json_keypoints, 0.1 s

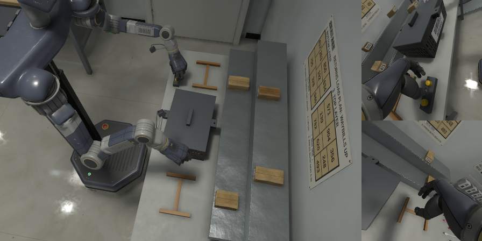R 546 -240 232, 1 3 -100, 100 -9 0, 33, tips 14 23 125, 24 71 125, 6 70 125, -10 40 66, -21 39 60. L 443 277 74, 0 0 -100, -65 76 0, 32, tips 15 -23 124, 24 -70 125, 6 -71 125, -10 -40 67, -22 -39 60. Base. Camera 621 -654 1312, -8 47 -88, 99 17 0
{"right": {"points": [544.9, -244.3, 351.7, 519.5, -237.9, 231.6, 572.0, -242.8, 231.8], "thumb": [14.5, 22.7, 124.7], "index": [23.6, 70.8, 125.2], "middle": [6.1, 70.2, 125.5], "ring": [-10.0, 39.9, 66.1], "little": [-21.4, 38.7, 59.5]}, "left": {"points": [443.1, 277.7, 193.7, 425.5, 297.4, 73.7, 459.6, 257.6, 73.7], "thumb": [15.2, -22.9, 124.5], "index": [23.7, -70.2, 125.2], "middle": [5.9, -70.5, 125.0], "ring": [-10.0, -40.2, 66.6], "little": [-21.7, -38.8, 59.7]}, "base": [0.0, 0.0, 0.000]}

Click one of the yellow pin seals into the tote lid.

{"right": {"points": [544.9, -243.2, 351.8, 519.5, -236.9, 231.8, 572.0, -241.9, 232.0], "thumb": [14.5, 22.8, 124.7], "middle": [6.1, 70.2, 125.4], "ring": [-10.0, 40.2, 65.6], "little": [-21.1, 38.6, 59.5]}, "left": {"points": [443.1, 277.9, 190.6, 425.8, 297.7, 70.7, 459.7, 258.1, 70.6], "thumb": [15.0, -23.5, 123.9], "index": [23.7, -70.5, 125.3], "middle": [5.9, -70.7, 125.0], "ring": [-10.0, -40.6, 66.1], "little": [-21.5, -38.8, 59.8]}, "base": [0.1, 0.0, 0.000]}
